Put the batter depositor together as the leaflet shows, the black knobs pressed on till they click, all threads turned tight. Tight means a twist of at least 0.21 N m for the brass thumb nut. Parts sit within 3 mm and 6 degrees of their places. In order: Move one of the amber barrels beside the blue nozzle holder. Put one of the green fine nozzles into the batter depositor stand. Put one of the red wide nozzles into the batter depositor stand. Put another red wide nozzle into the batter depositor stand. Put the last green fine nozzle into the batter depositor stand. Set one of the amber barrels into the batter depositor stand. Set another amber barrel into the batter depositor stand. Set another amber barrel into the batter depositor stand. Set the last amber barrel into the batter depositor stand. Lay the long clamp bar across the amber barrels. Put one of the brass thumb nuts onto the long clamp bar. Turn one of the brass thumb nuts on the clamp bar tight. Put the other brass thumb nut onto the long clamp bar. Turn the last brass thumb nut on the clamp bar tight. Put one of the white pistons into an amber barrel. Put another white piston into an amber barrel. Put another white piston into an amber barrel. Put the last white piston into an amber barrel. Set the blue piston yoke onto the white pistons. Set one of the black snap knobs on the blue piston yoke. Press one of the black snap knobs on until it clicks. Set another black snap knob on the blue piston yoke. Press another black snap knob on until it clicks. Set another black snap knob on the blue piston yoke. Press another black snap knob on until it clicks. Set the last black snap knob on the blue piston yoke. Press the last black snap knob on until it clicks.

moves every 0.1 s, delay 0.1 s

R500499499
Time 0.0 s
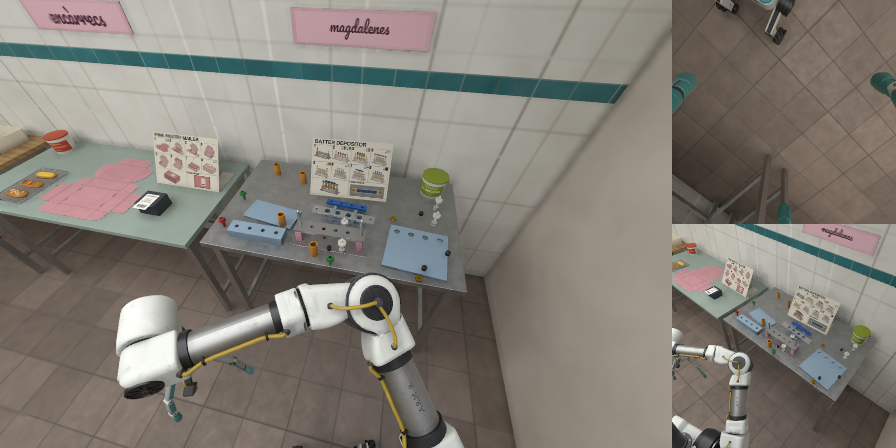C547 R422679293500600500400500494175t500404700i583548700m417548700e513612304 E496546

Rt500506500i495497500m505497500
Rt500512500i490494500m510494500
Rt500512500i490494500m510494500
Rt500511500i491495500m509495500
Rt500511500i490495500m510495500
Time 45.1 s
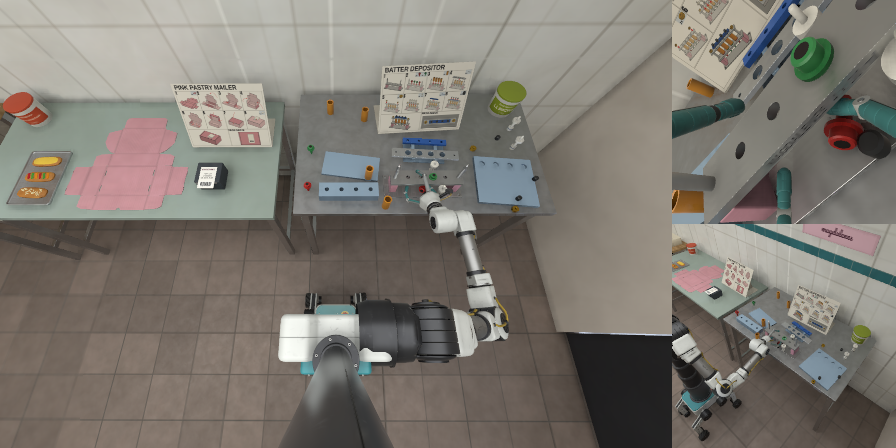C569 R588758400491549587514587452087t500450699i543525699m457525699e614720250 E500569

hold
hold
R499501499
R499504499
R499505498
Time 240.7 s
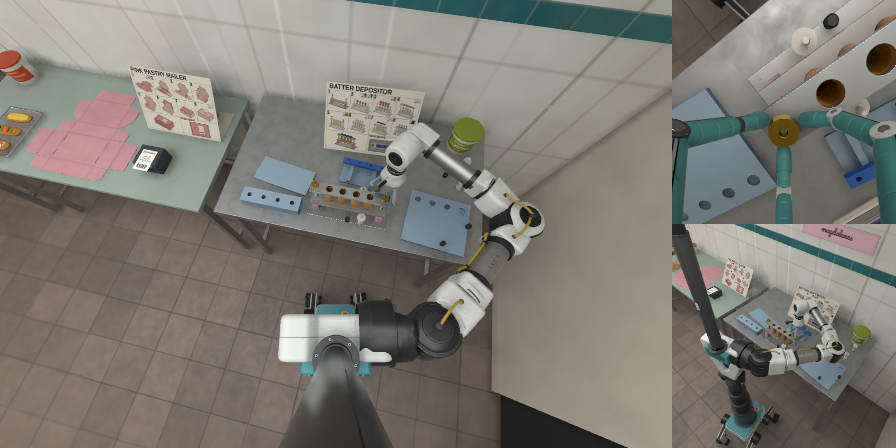C569 R545727364500600500470500596031t500478699i519511700m482511700e616662311 E500569

R499499499500496499500t500509497i489493496m511493496
R499499499500529500500t500519493i476486490m524486490
R499499499500554500500t500520493i475486490m525486490
R499498499500567500500t500516495i477488491m521487491
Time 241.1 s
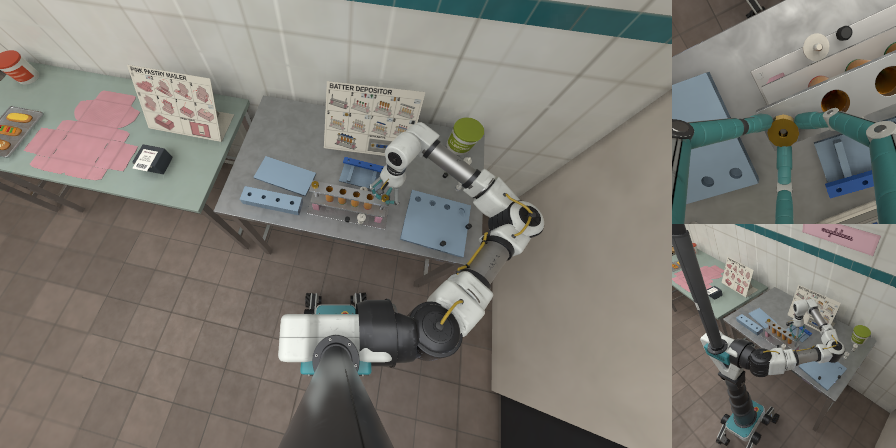C569 R545727364500600500468500595023t500482698i516508699m485509699e616662311 E500569

R499498499500572500500t500516495i476489491m521486491e502500498
R499498499500573500500
R499498499500573500500i476490491
R499498499500573500500t500517494i475489490m523485490
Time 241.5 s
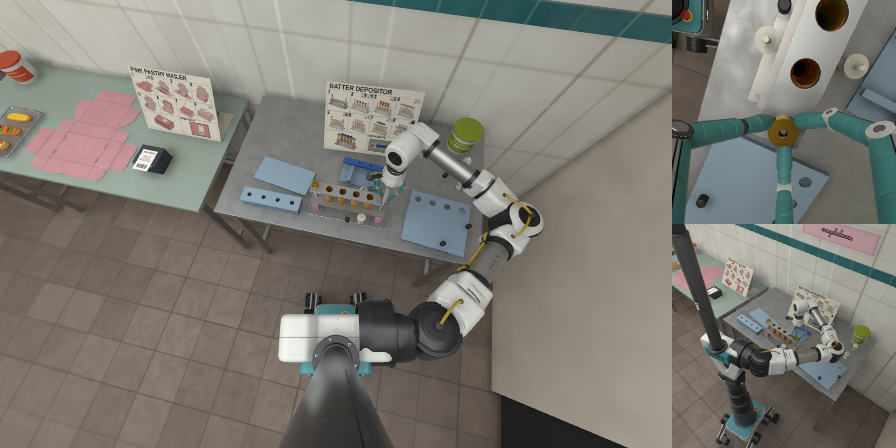C569 R545727364500600500545500589023t500482698i516508699m485509699e615662311 E500569

R499499499501573500500
R498498499501573500500t500517495
R498498499500574500500
R498498499500574500500i474489490
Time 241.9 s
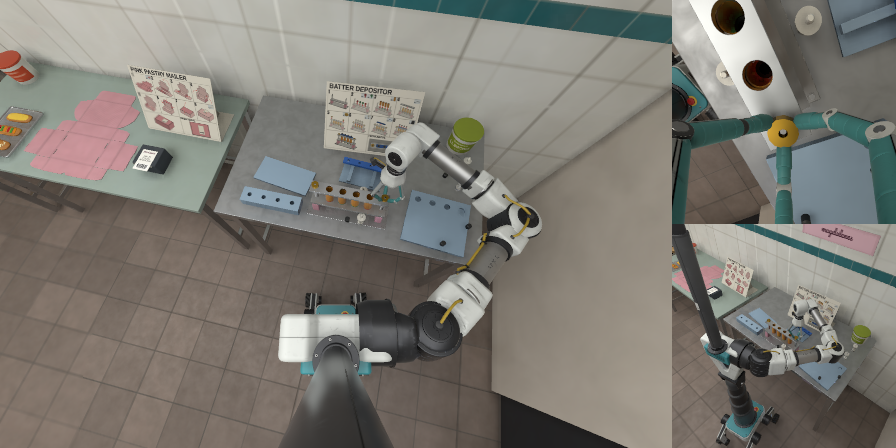C569 R545727364500600500596500528023t500482698i516508699m485509699e615664311 E500569

R498499499500574500500
R498499499500573500500t500515495i476490491m522486490
R498498499501573500500t500514496i478490492m521486491
R499498499501573500500t500513496i479491492m520487492e503501497
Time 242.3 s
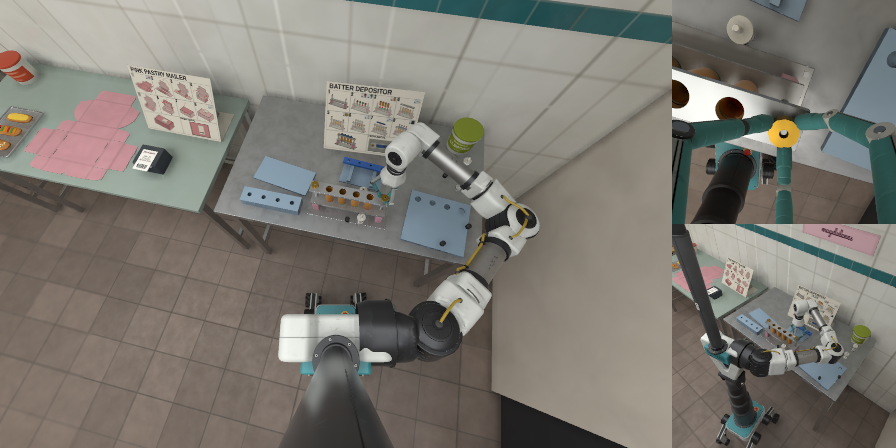C569 R545727364500600500586500449023t500482698i515509699m485509699e615665311 E500569

R498499499500574500500t500512496m519487492
R498499499500574500500t500511497i480492493
R498499499500574500500m518488493
R498499499500573500500
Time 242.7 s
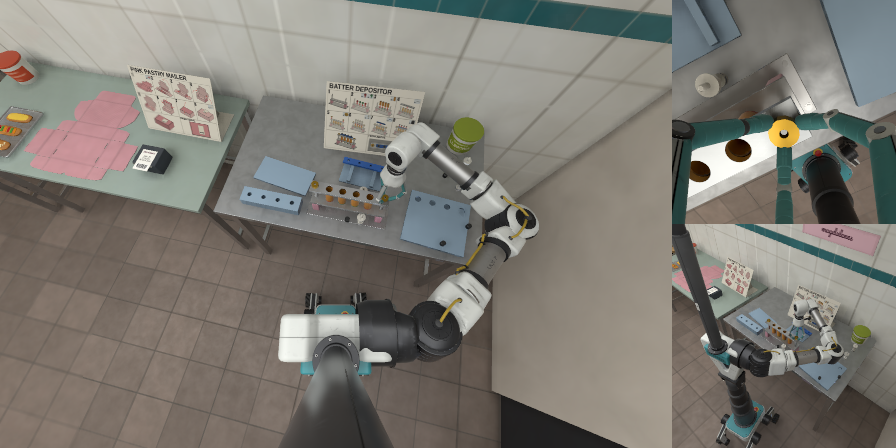C569 R545727364500600500520500402023t500482698i515510699m485509699e615666311 E500569

R498499499500573500500
R498499500500573500500t500511497i481492493m517488493
R498499500500574500500t500510497i482493494m516489494
R498499500500574500500
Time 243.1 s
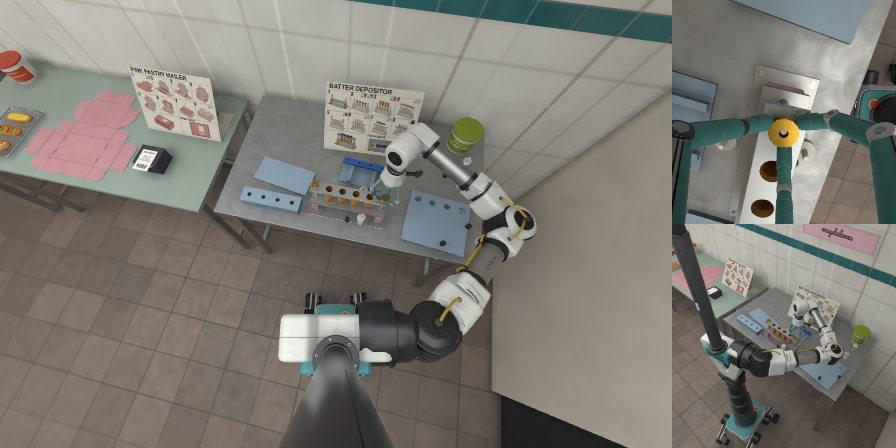C569 R545727364500600500442500418024t500482699i516510699m485509699e614668311 E500569

R499499500500574500500
R499499500500573500500t500510497i482493494e501502498
R499499500500573499500
R499499500500573499500
